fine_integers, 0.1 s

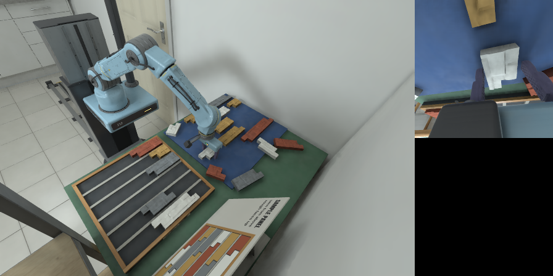R 663 126 31, 0 0 -100, 100 2 0, 60. Camera 1012 -289 700, -43 52 -74, 72 69 7
66345,12576,3073,21925,22463,-1,6016

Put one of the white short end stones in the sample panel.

66348,12566,3078,21922,22462,-1,4316
